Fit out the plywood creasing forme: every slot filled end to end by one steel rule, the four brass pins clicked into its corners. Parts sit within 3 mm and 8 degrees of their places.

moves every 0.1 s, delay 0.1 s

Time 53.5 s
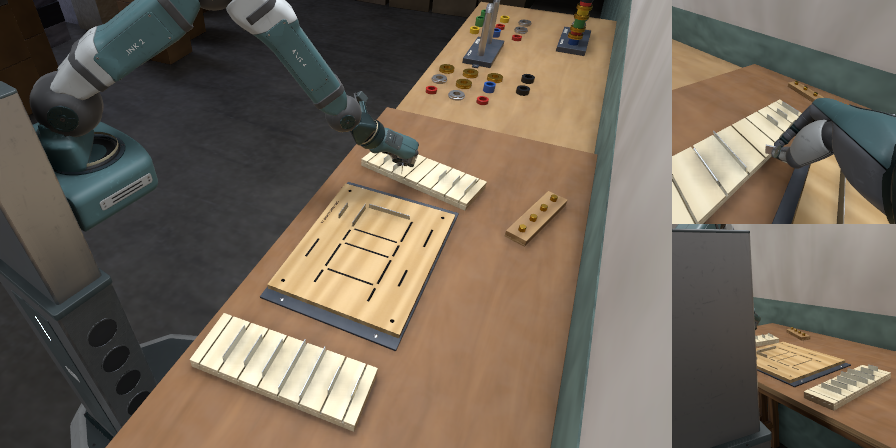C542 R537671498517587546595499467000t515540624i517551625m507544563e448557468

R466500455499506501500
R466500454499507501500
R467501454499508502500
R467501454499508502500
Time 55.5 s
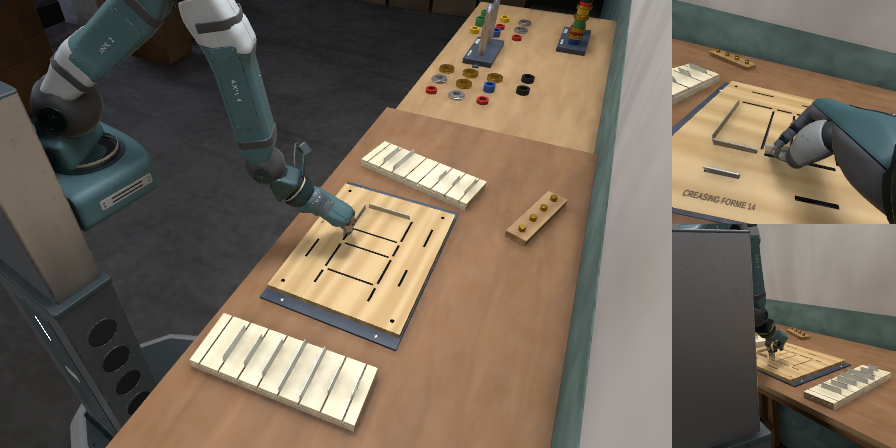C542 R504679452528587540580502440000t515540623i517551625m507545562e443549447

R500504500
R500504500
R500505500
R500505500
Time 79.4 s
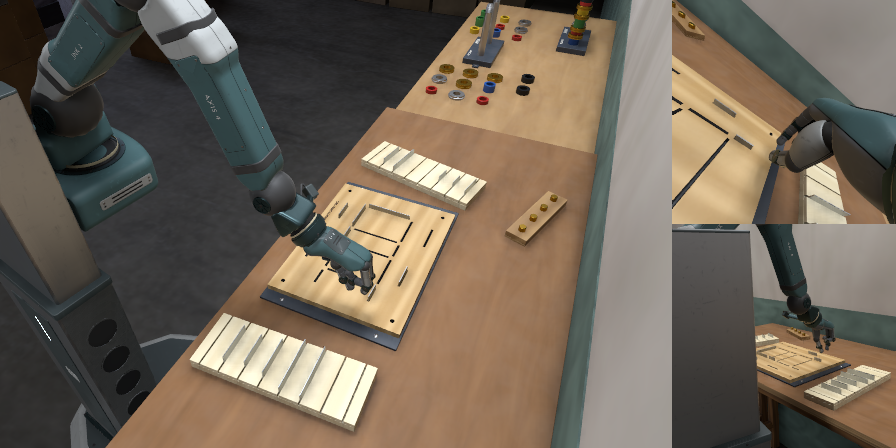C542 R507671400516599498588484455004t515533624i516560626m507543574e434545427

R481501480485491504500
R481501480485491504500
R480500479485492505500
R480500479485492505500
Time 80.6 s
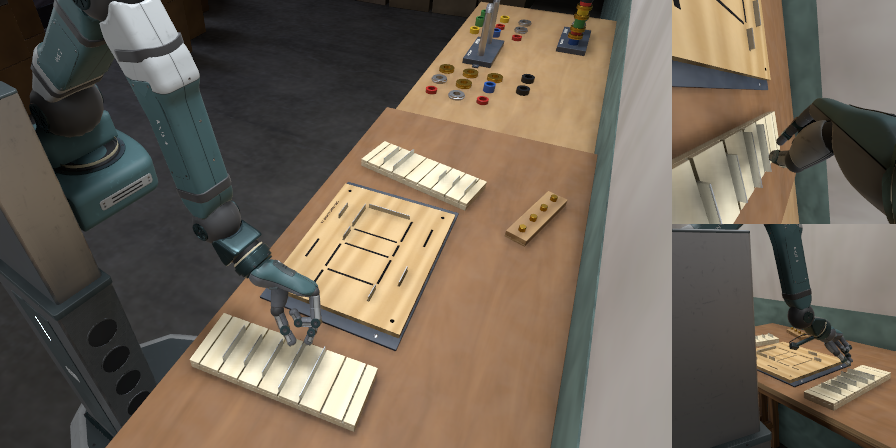C542 R483672373508580440600490501004t515533624i516560626m507543574e429546416

R494513494496498502500
R497509497498499501500
hold
hold
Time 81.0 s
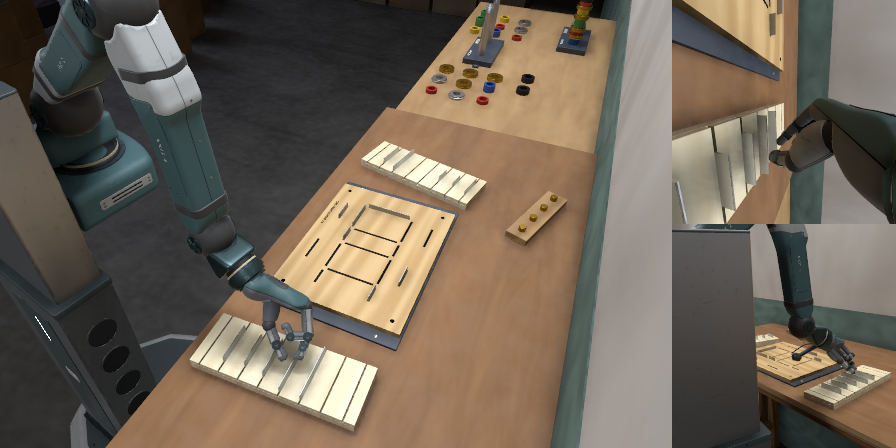C542 R480676370507575434600494504004t515533624i516560626m507543574e431550413

hold
R500505500
R500511500
R500513500
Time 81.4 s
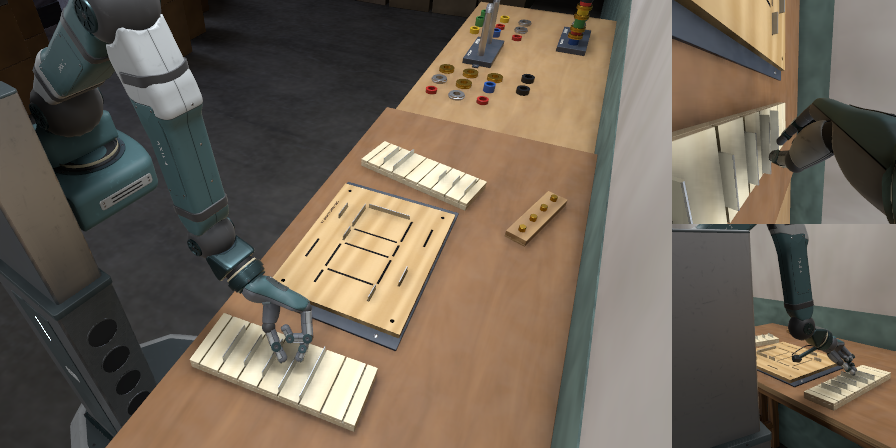C542 R480678370507575434600494504004t515533624i516560626m507543574e432551412

R500511500
hold
hold
R500500500
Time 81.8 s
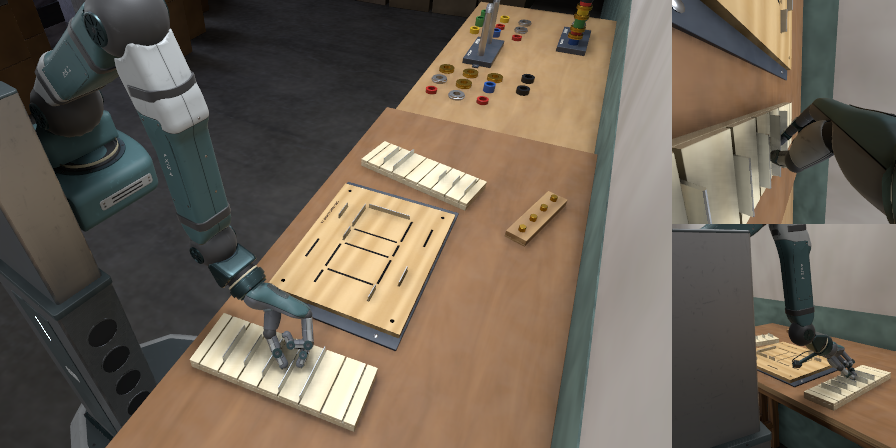C542 R480681370507575434600494504004t515533624i516560626m507543574e434554410

Rt500504501i501494500
hold
Rt500504500i501493499
Rt500506499i501494499
Rt500506500
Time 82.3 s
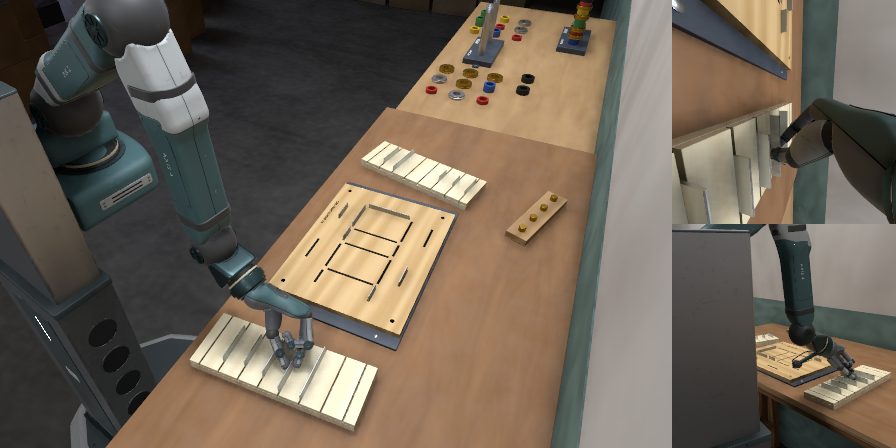C542 R480681370507575434600494504000t515537625i517554626m507543574e434555410

Rt500502499i500498499
Rt500505498i500494498m500500499
Rt501509496i502489496m500500497
Rt501511496i502488495
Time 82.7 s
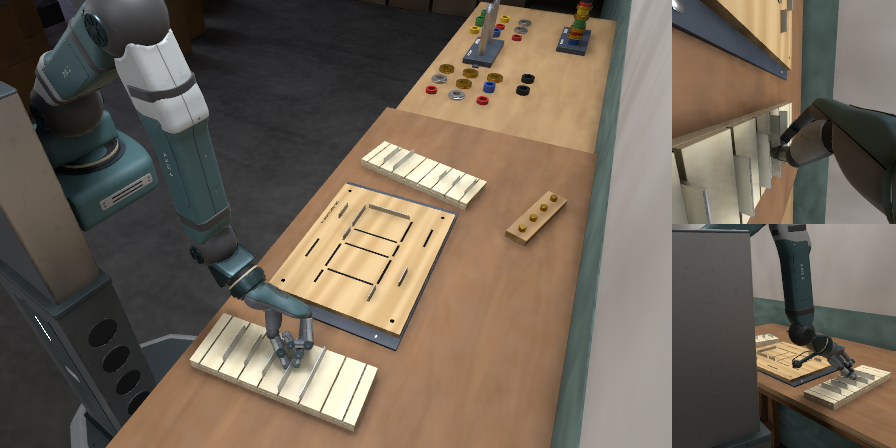C542 R480681370507575434600494504000t515538624i516553626m507543574e434555410

R500495501t501511496i502488495m500500497
R500486501m500500497
R499478500m500500497
R499475500t500510497m500500497
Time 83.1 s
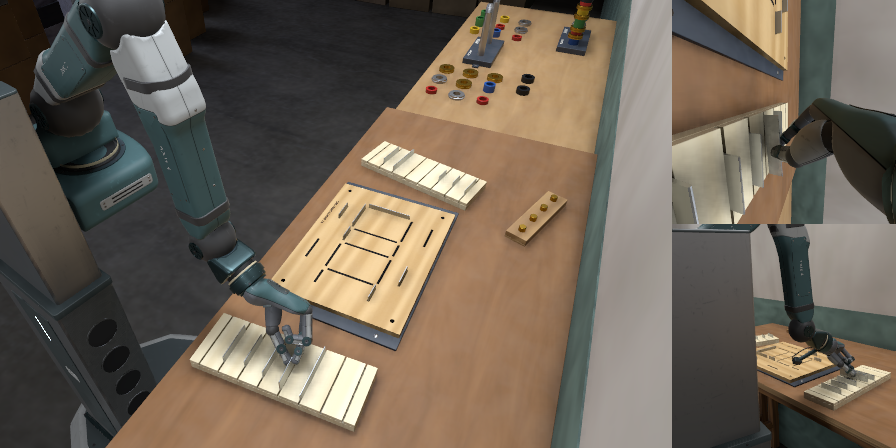C542 R480679370508575434600494504000t516540624i517552625m507543570e433552412

R500480500
R500490500m500500497
hold
Rt502511496i502490496m500500497
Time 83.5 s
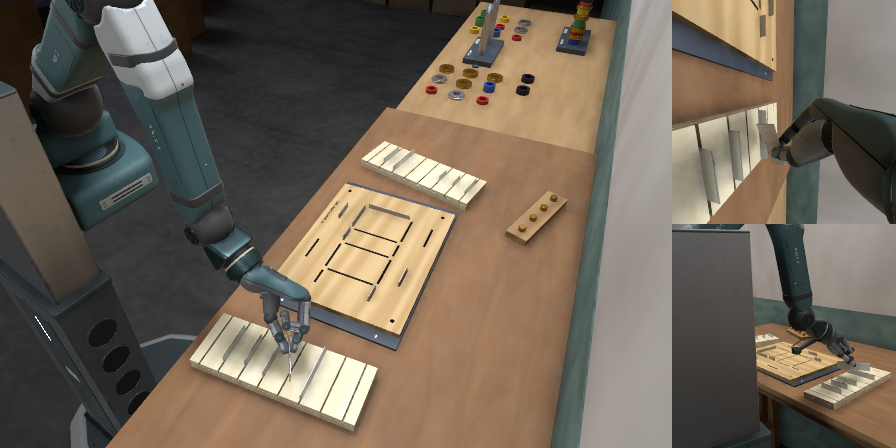C542 R480671370507575434600494504000t514539624i517551625m507543566e428546415

R500500500
B498500502
Rm500501499 B490500506
B480500512
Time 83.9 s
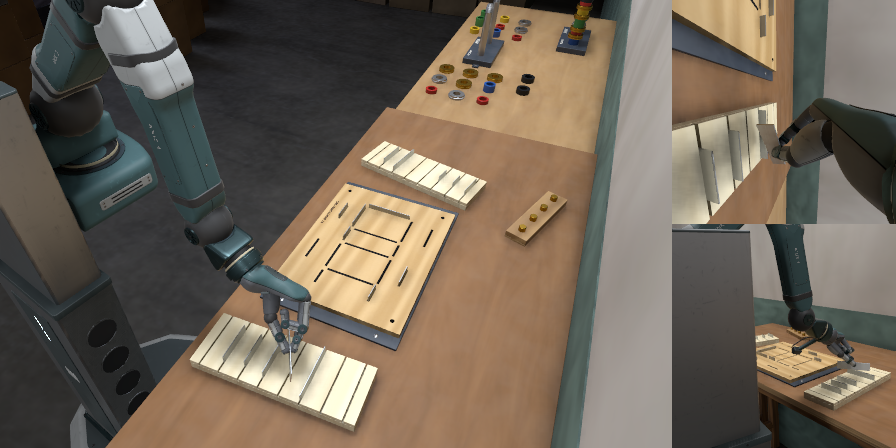C542 R480671370508575434600494505000t515540624i517551625m507543564e428546415

B469500518
B459499524
R500500500 B450499529
R500500500 B443498532
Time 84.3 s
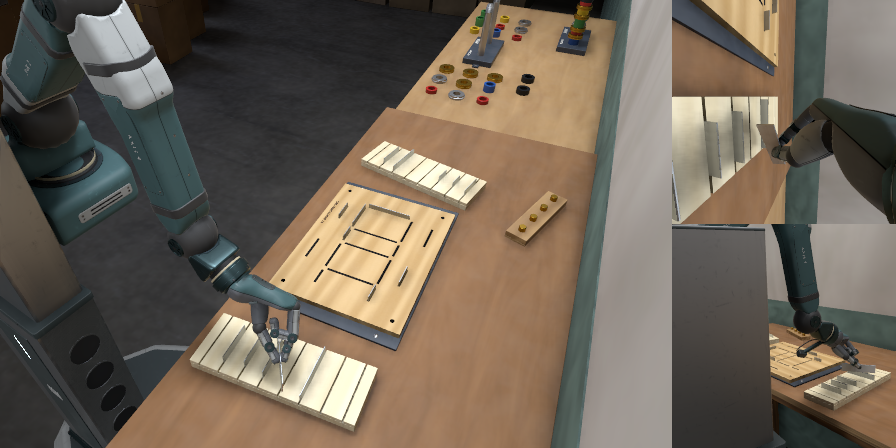C542 R477671365511575435599494509000t515540624i517551625m507544563e422546408

B438498535
Rt503510496m500501499 B435498538
B432498539
B432497540
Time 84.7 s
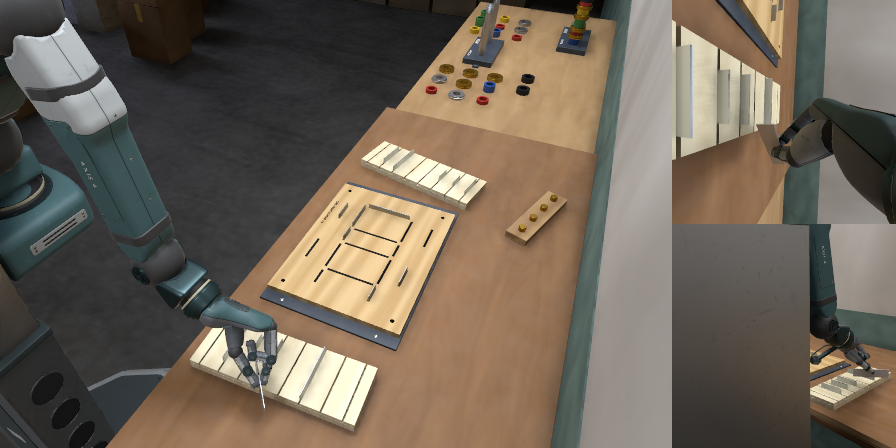C542 R469671354518575437598494521000t515540624i517551625m507545563e411546391

B434497538
B437498535
B442498531
B448498529
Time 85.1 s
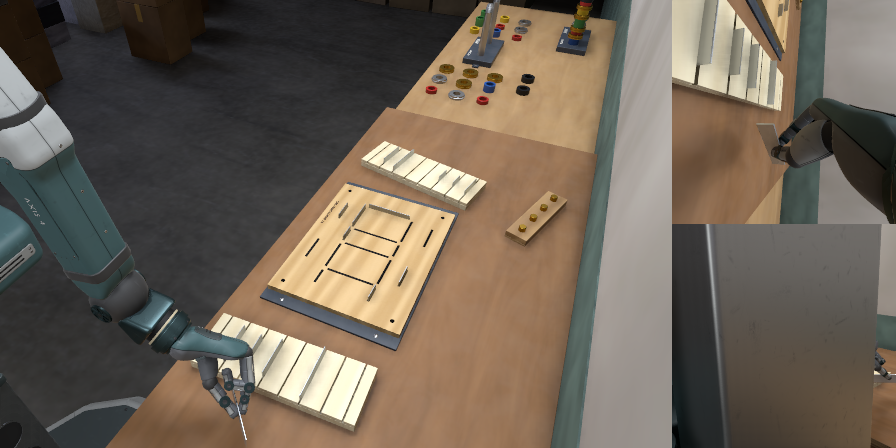C542 R463671343525575439595494531000t515540624i517551625m507545562e401546372

B456499525
B465499519
B476499514
R500500500 B487499508
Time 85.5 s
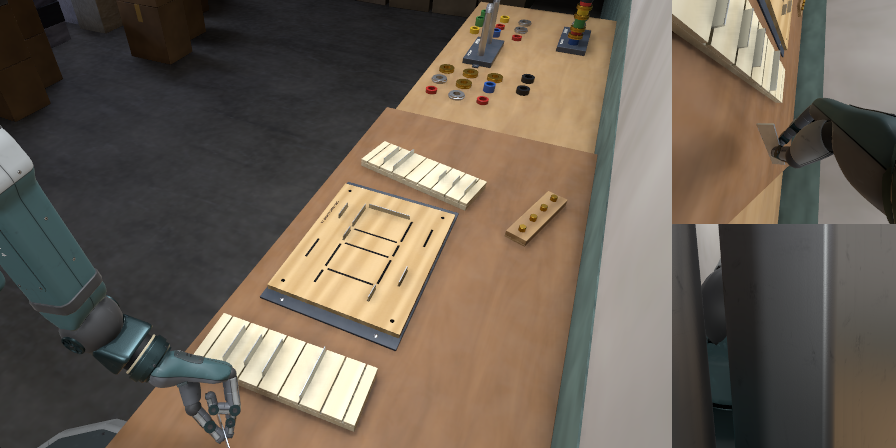C542 R459671333530575441592494539000t515539624i517551625m507545562e395546359

hold
R500500501
hold
hold
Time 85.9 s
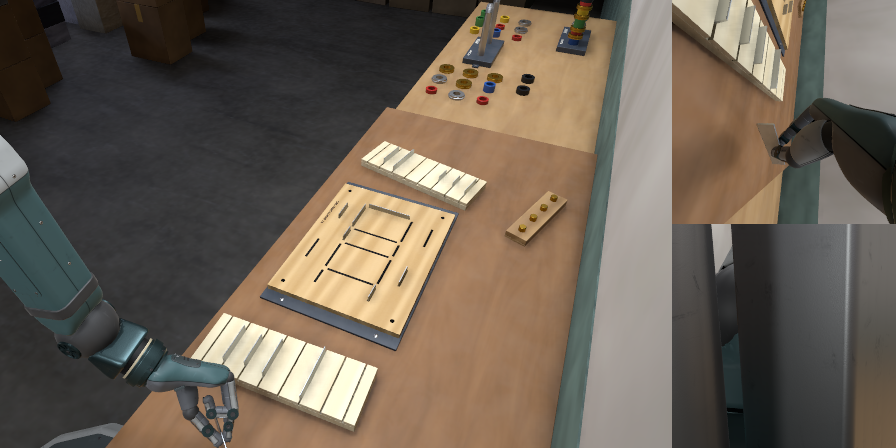C542 R459671333530575441592494539000t515539624i517551625m507545562e394546356

hold
R504500508500498500500 B500500500
R508500518500496499500
R513500528500494499500t504511497
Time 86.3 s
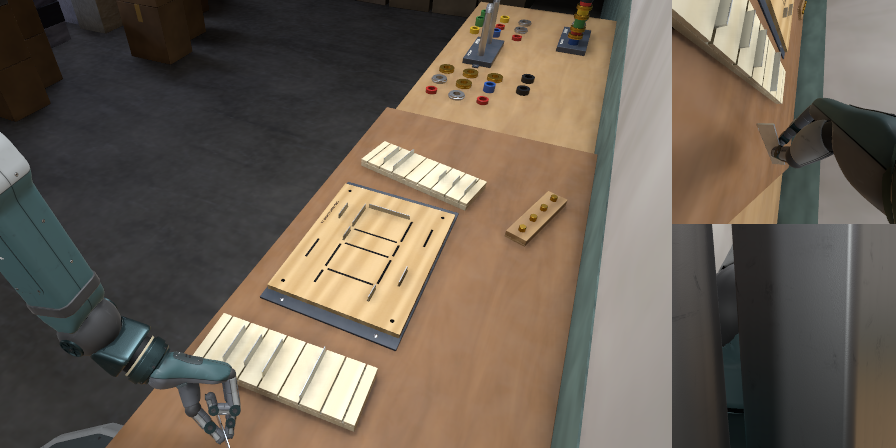C542 R460671335531575442591494541000t515539624i517551625m507545562e394546357

R518500536500492499500
R521500543500490499500
R523500547501490499500
R523500548501490498500
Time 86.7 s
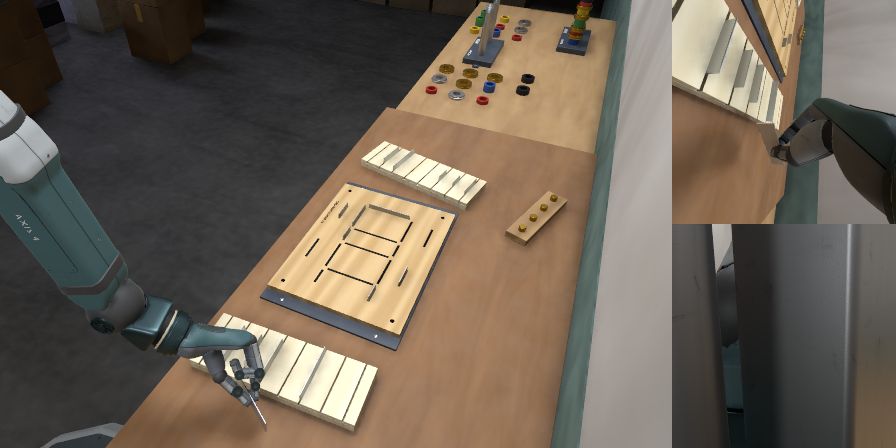C542 R468671350539575446585492552000t516540624i517551625m507545562e397547364

R523499548501490498500
R523499549501490499500
R523500549501491499500
R523500549501491498500
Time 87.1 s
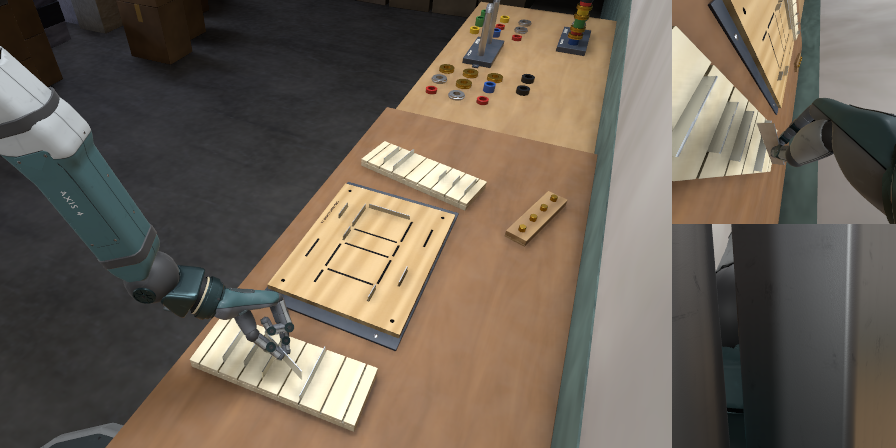C542 R479671370548574453577490563000t516540624i517551625m507545562e400550373

R523500549501491498500
R523500549501492499500
R523500549501492499500
R523500548501492498500
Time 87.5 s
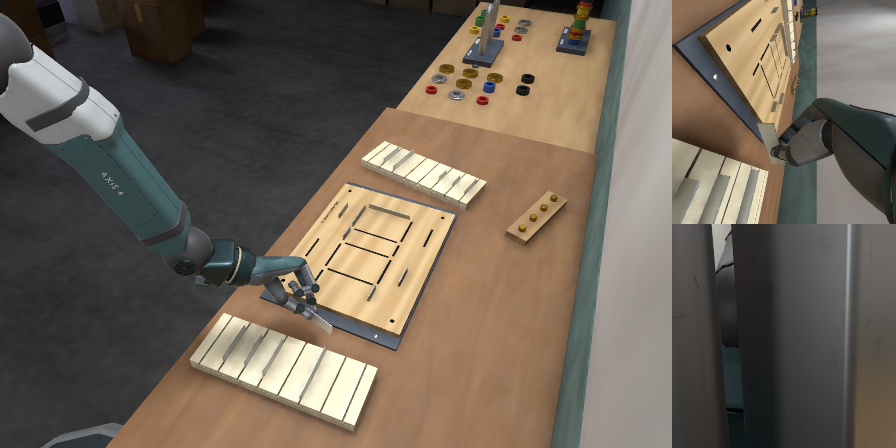C542 R488671388554574460569488571000t516540624i517551625m507545562e403554382

R523499549501493498500
R522500549502493499500
R522499549502493499500
R523499548501494498500
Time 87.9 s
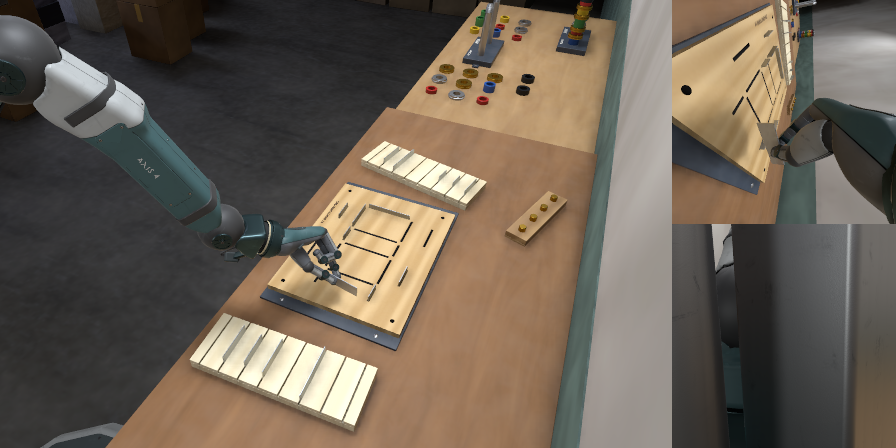C542 R499671411560573468560486579000t516540624i517551625m507545562e406559390

R523500548501494498500
R523500549501494499500
R522500549501494499500
R522501548502495499500
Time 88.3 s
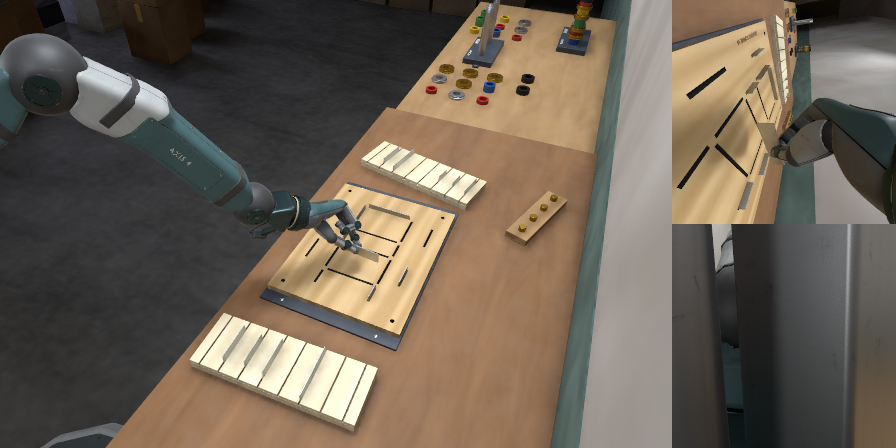C542 R508671429563573473553484583000t516540624i517551625m507545562e408568398

R521503546502495499500
R519508539501496499500
R514512531501497498500
R508515519501498499500
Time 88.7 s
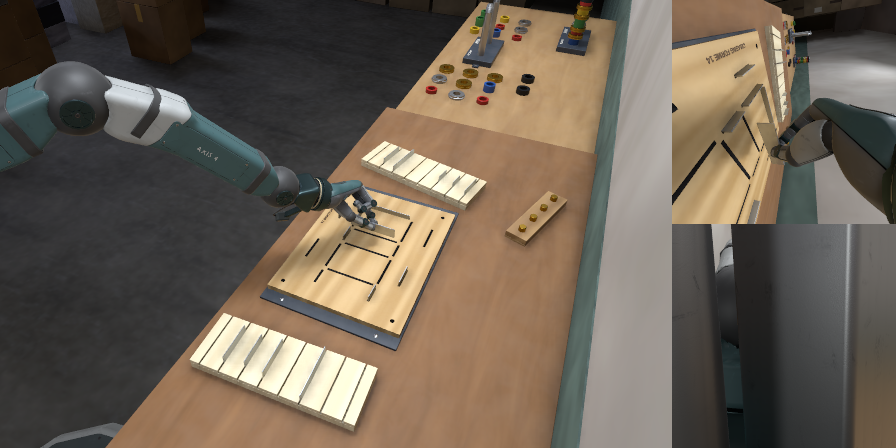C542 R519674449566572479547482586000t516540624i517551625m507545562e411580406

R503516509
R500510502
hold
R499500500
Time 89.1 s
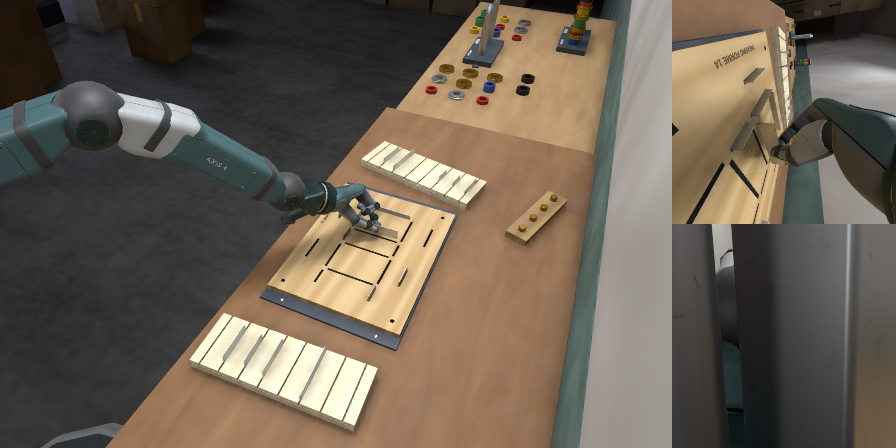C542 R520679453566572480546481587000t516540624i517551625m507545562e412588408

hold
hold
R500501499501500498500
R499501498501500497500
R499502499
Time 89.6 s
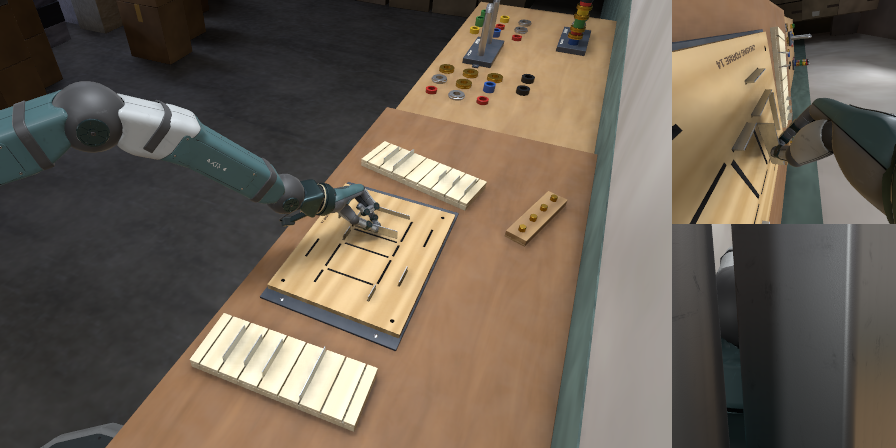C542 R520679453568571481546480587000t516540624i517551625m507545562e412588408

R500502500
R500504500
R500504500
hold
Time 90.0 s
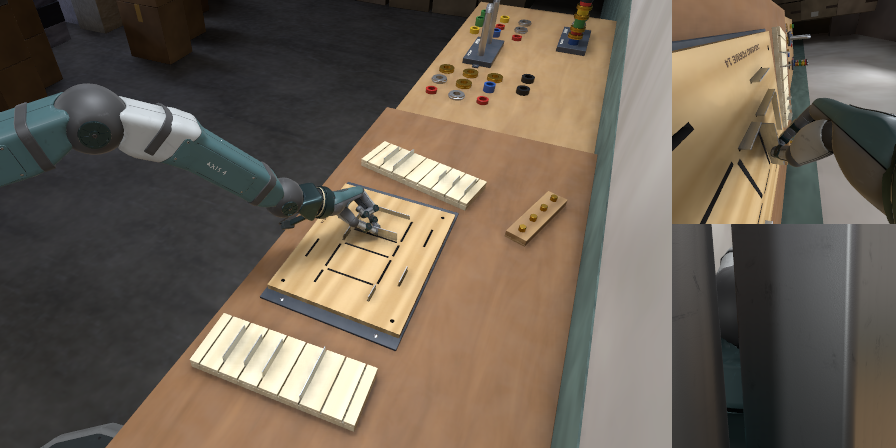C542 R520680452568571481545479587000t516540624i517551625m507545562e412589408

R499501500
R499503500
R499504500
R500504500
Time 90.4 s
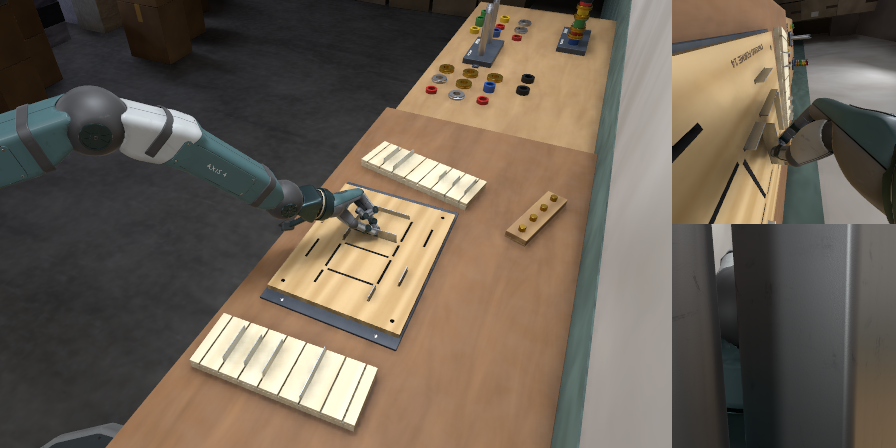C542 R520681452568571481545479587000t516540624i517551625m507545562e412590408

R500504500
hold
R500501500
hold
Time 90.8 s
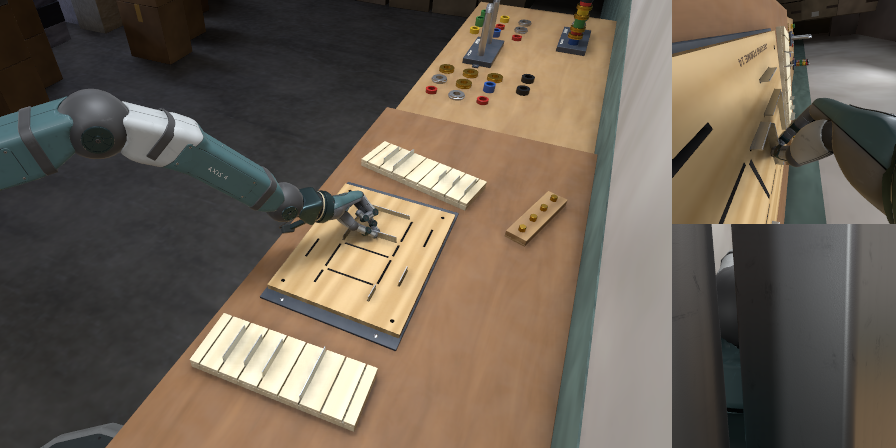C542 R520683452568571481545479587000t516540624i517551625m507545562e412591408

hold
R500499500t502506498i500495498
Rt501500500i500499500
Rt500498500i500502500
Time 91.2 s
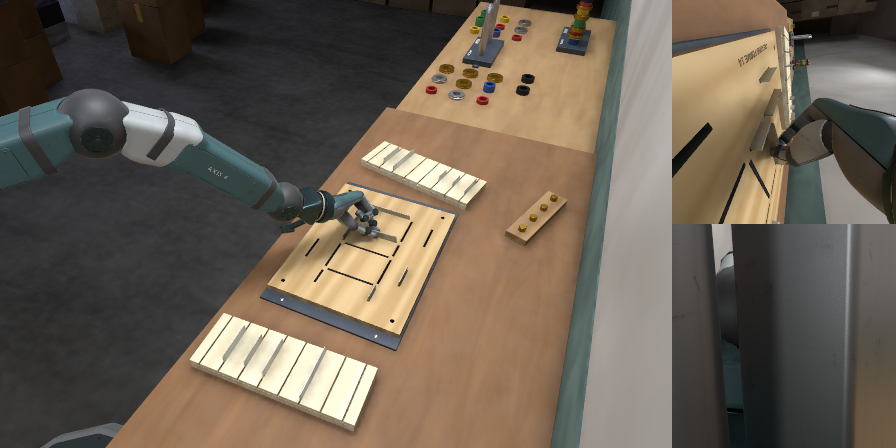C542 R520683452568571481545479587000t516539624i517551625m507545562e412591408

Rt500496500i500504500
Rt500495500i499507500m500500502
Rt500495500i499507500m500497504
Rt500497500m500499505
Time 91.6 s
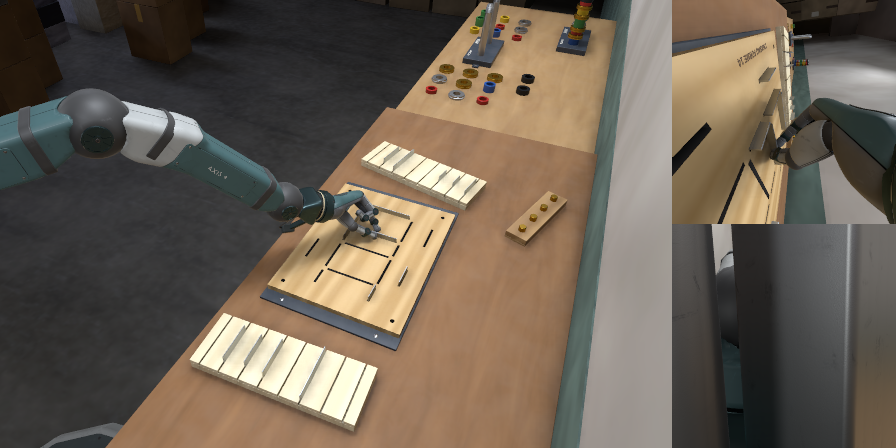C542 R520683452568571481545479587001t515535624i517557625m507545563e412591408

R500498500m500498505
R500489500m500500507
R499479498501501501500
R496474489505504503500m499501504
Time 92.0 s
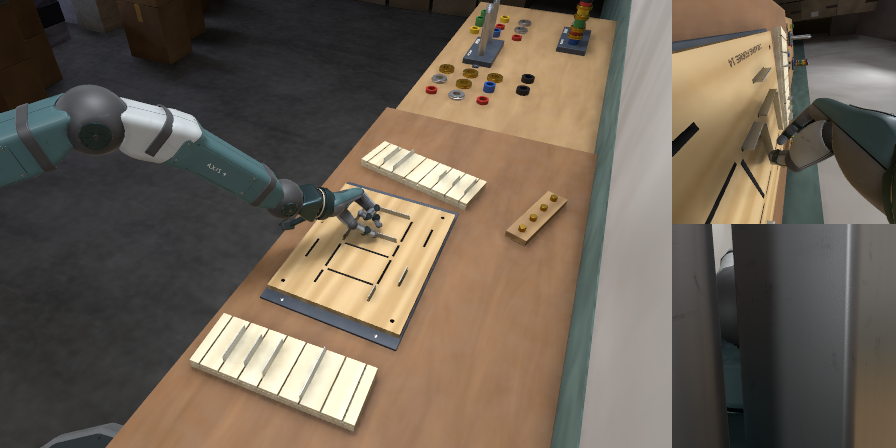C542 R520679452568571481545479587004t515533624i516560625m507543571e412589408

R493476479509508505500
R492484473512510507500m500500501
R492492471513512508500m500500501
R492497470513512507500
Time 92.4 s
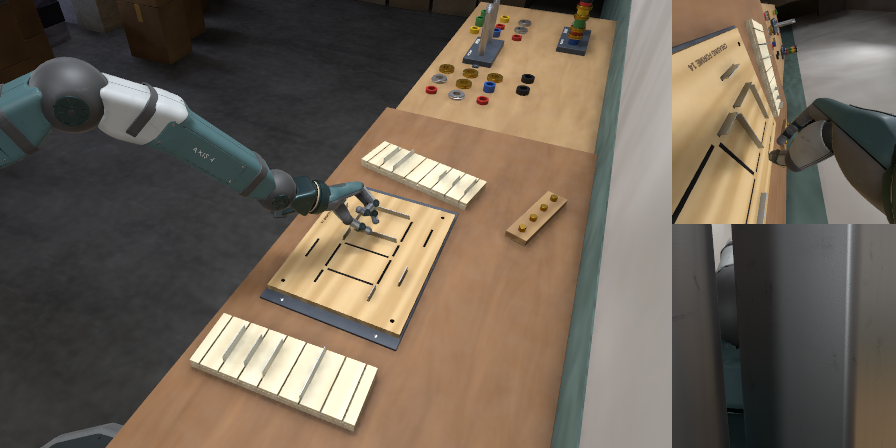C542 R516671444560578484557472577004t515533624i516560625m506543574e410577404

R491499470513512507500
R491500470513512507500
R492499470513513507500
R492499470513513506500
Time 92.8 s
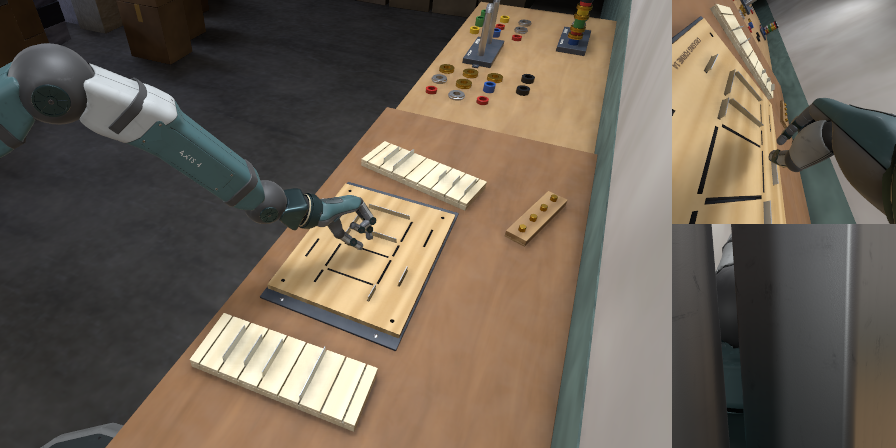C542 R512671431549587490573465558004t515533624i516560625m506543574e410571398

R491499470513513506500
R491499470513513506500
R491500469513513505500
R491500470513513505500
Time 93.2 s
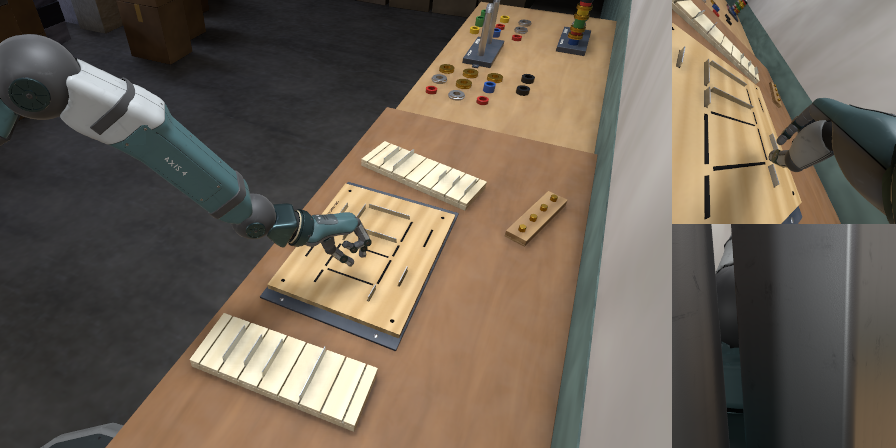C542 R508671421541591499584463539004t515533624i516560625m506543574e409566393

R491500470513513505500
R491500470513513505500
R491500470513513504500
R491500470513513504500
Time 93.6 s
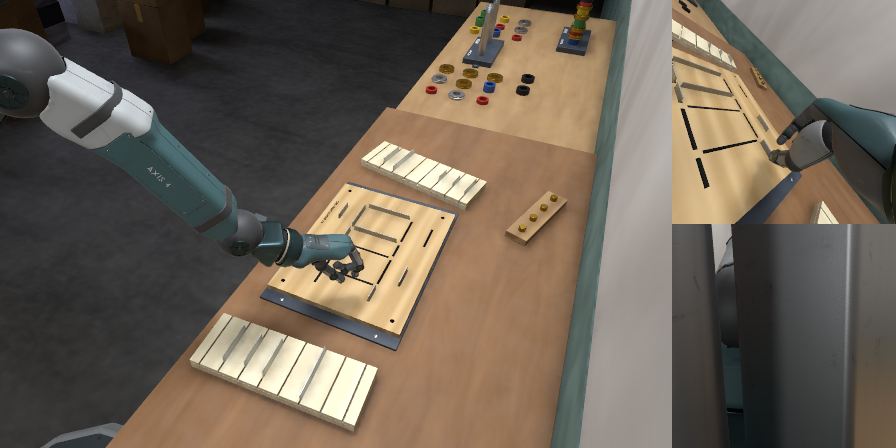C542 R504671409535593509592464514004t515533624i516560625m506543574e408562387

R491500471513514504500
R490500470513514504500
R490500471512514503500
R491500471512514503500
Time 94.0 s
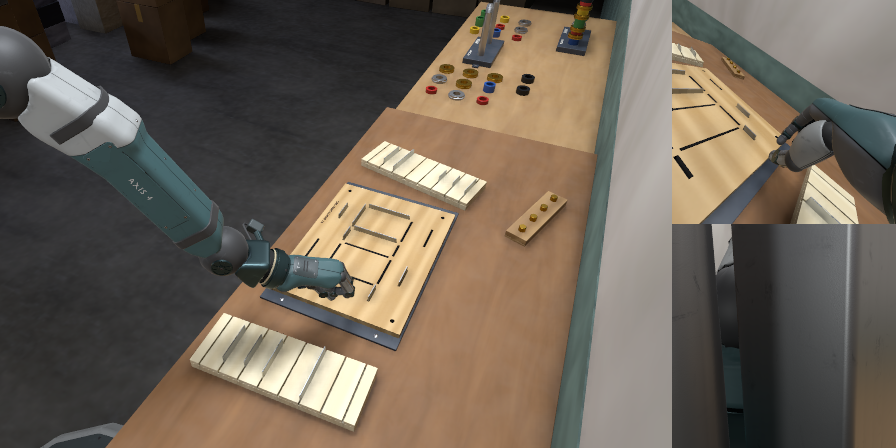C542 R499671395533592522594470484004t515533624i516560625m506543574e407559381

R490501471513514503500
R490501471513514502500
R490500471512514502500
R490500471512514502500
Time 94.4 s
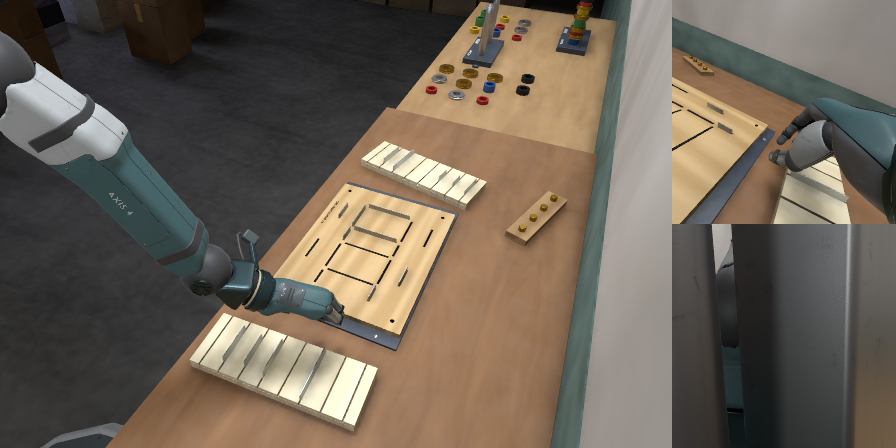C542 R495671384536588532589479460004t515533624i516560625m506543574e406557375

R490501471512514502500
R490502471513515502500
R490503473512514501500
R491505476511513500500
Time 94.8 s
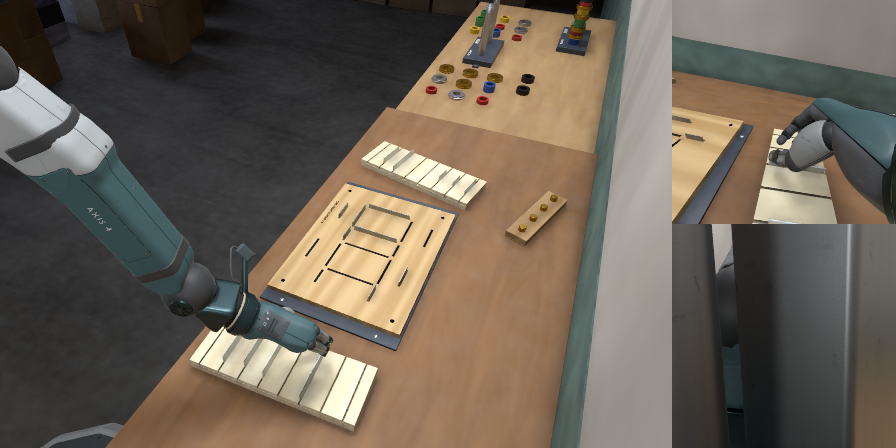C542 R491671372541582540578491439004t515533624i516560625m506543574e404555370

R492508479509511500500
R494512485506507501500
R497514490503504501500
R499509495502502500500
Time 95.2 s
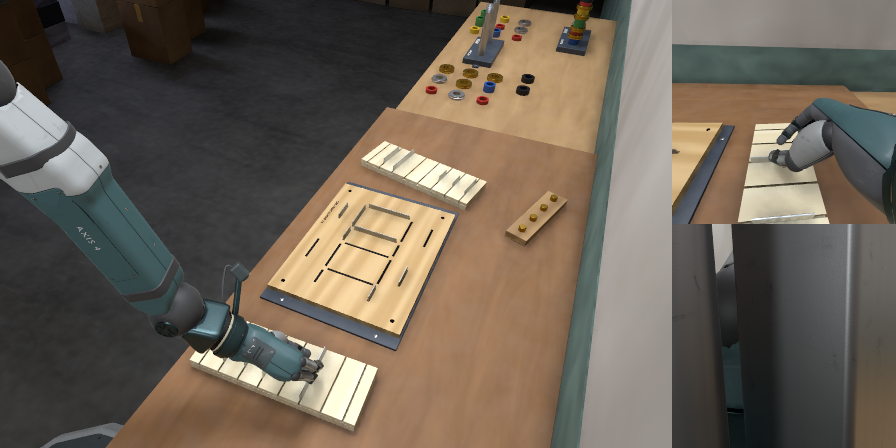C542 R488675365546577543569499428004t515533624i516560625m506543574e405556366

hold
R499500499500500500500
hold
R500500500
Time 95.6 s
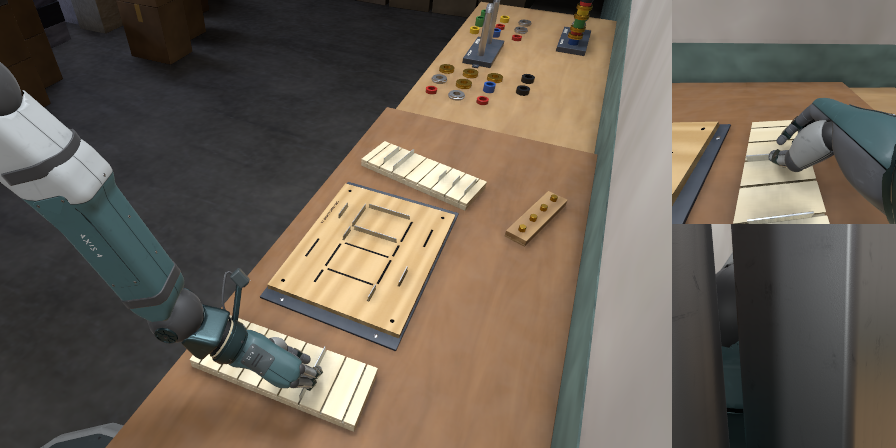C542 R488677364547577543568500427004t515533624i516560625m506543574e406558365

hold
R500503501
R500509501
R501512500
R501511500
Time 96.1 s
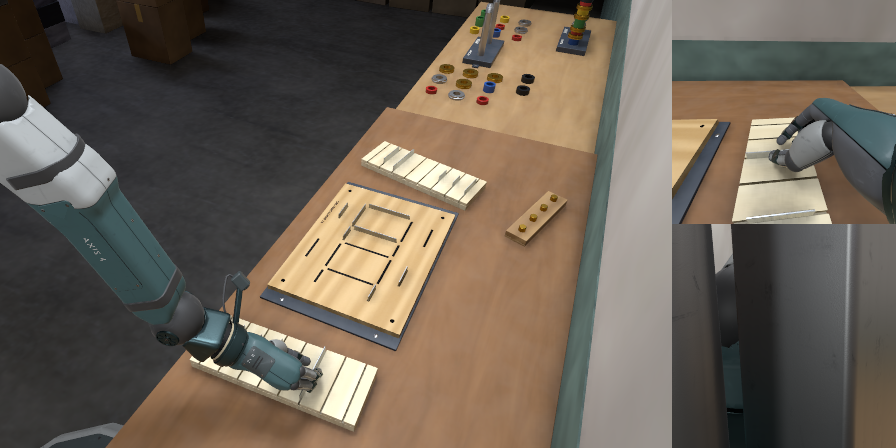C542 R488679364547577543568500427004t515533624i516560625m506543574e407560365

R500508500
hold
hold
Rt500505500i500497500
hold
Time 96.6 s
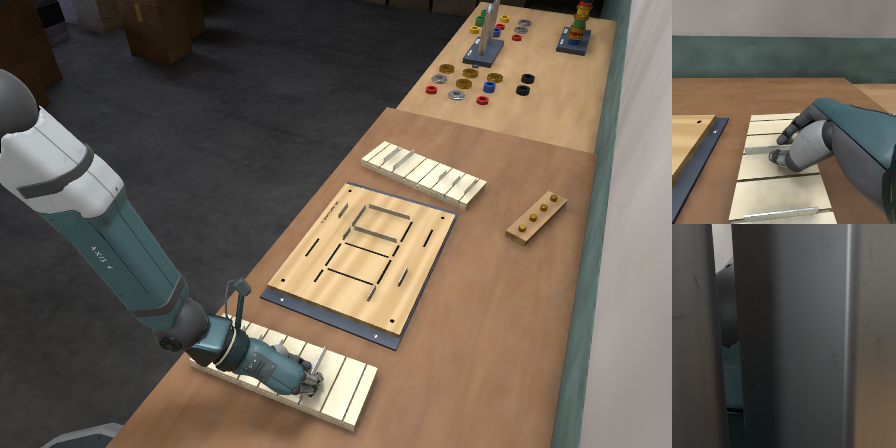C542 R489682364547577543568500427004t515533624i516560625m506543574e409562365

Ri500497500
Rt500504500i500496500
Rt499504500
Rt499504500i500496500
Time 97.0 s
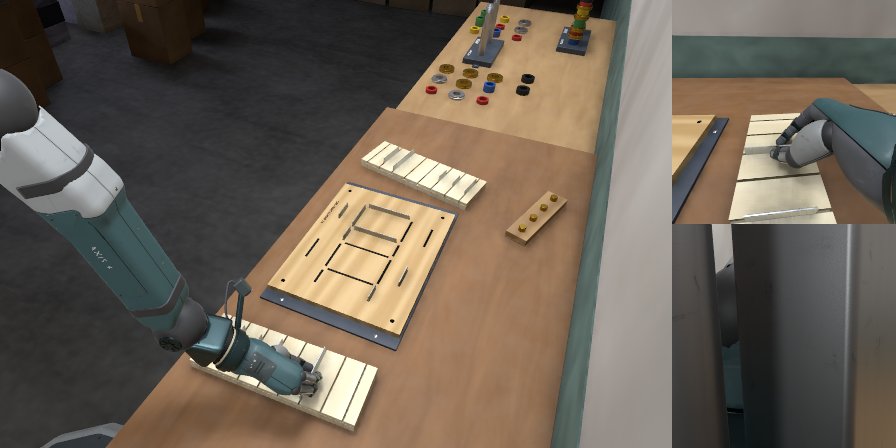C542 R489682364547577543568500427000t516537624i516557625m506543574e409562365

Ri501496500
Rt501503499i501497499
Rt501507497i501493497m500500498
Rt502511495i502490495m500500497
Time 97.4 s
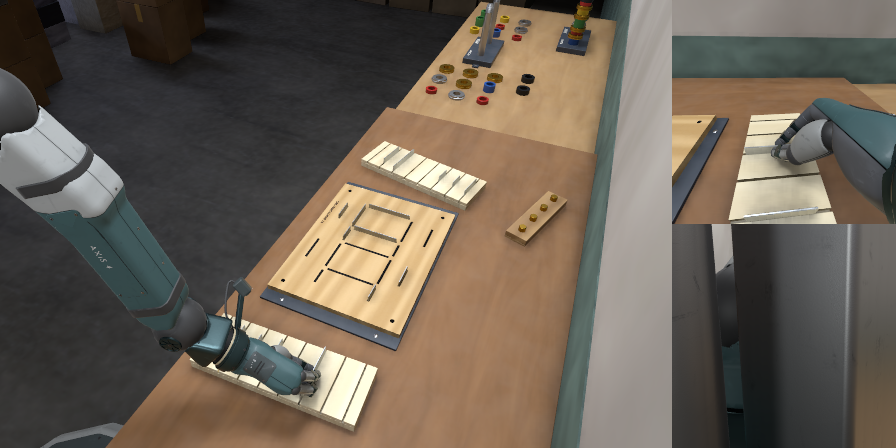C542 R489682364547577543568500427000t515540625i517555626m506543574e409562365

Rm500500497
R500499500t502511496i502490496m500500497
R500492500m500500497
R501485499t502510497m500500497
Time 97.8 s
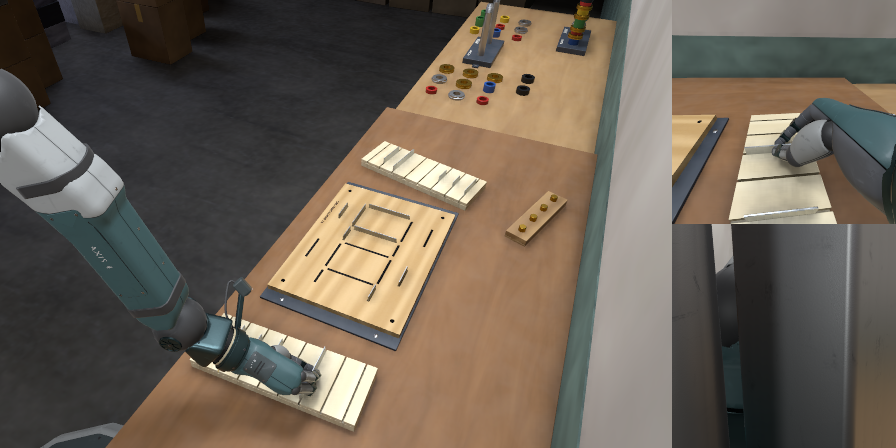C542 R489682364547577543568500427000t515541623i517554625m506544571e409562365

R508478496500501500500m500500497
R516477492501502500500
R528482487502504499500m500500497
R536491483503505499500
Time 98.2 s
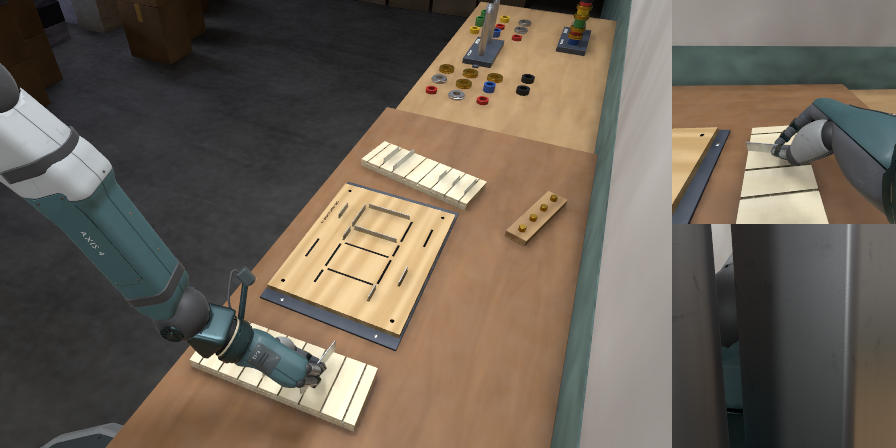C542 R492674363548577543567500426000t516542624i517554625m506544567e406557365

R538497481503505499500m500500497
R534499483503504499500
R526500486502503499500
R519500489502503499500m500501499
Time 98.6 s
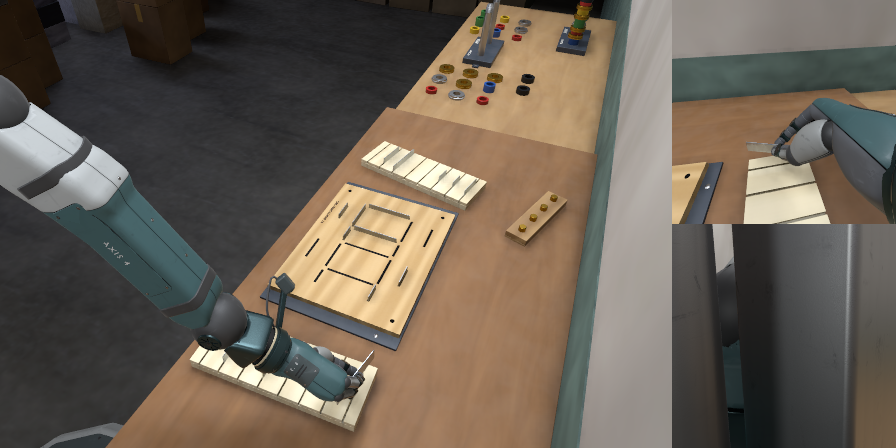C542 R508671356551574544562503422000t516542624i517554625m506544564e409563362

R511499493
hold
hold
hold
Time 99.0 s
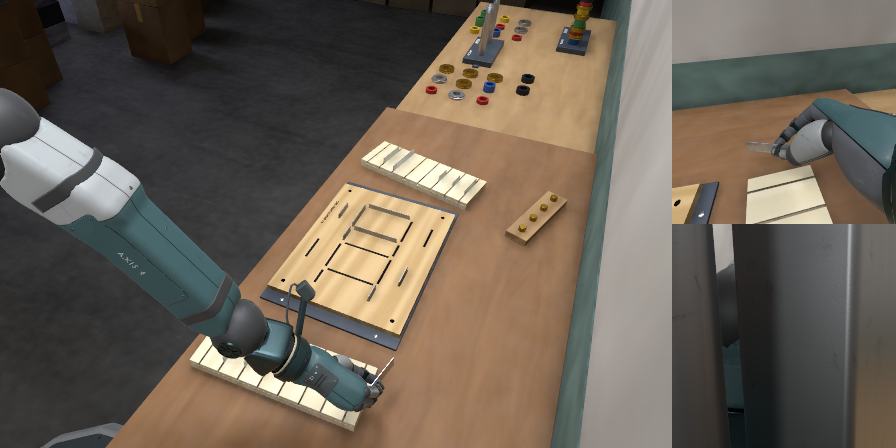C542 R513671353553573544560504420000t516542624i517554625m506545563e410566361

hold
B504500501
B510500502
B518500504
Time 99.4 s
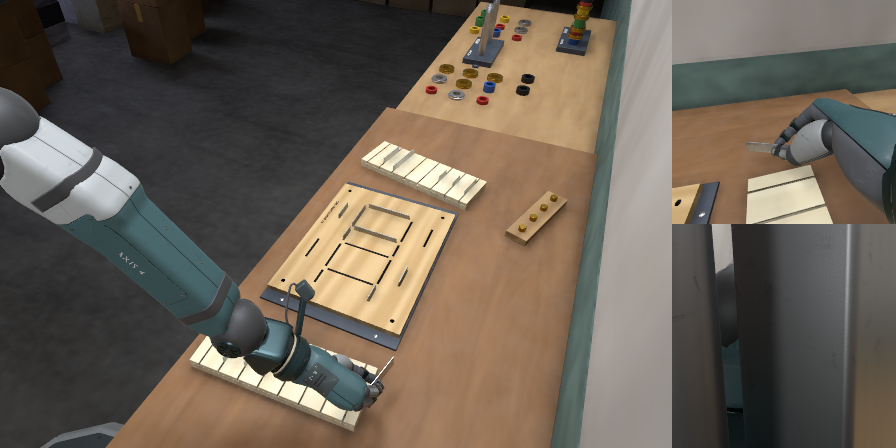C542 R513671354553573544561504420000t516542624i517554625m506545563e411566361

B526500507
B533500509
B540500510
B546501512
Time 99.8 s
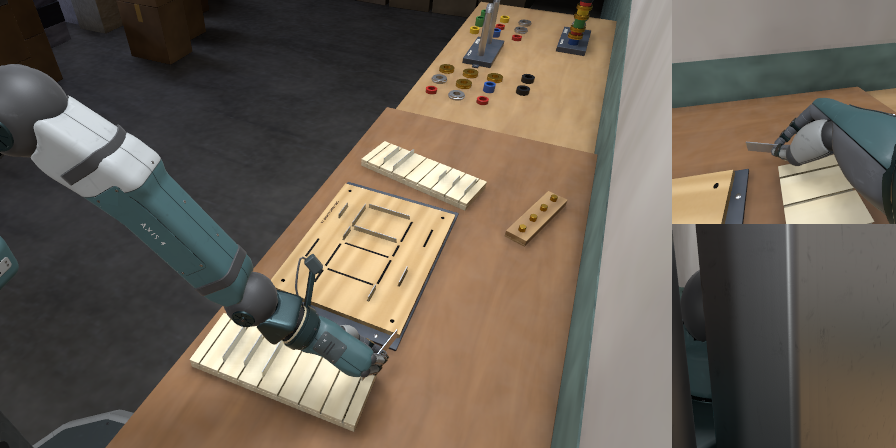C542 R516671369552573545562504422000t516542624i517554625m506545563e413566373

B552501513
B556501513
Rt503510497 B561501513
B565501515
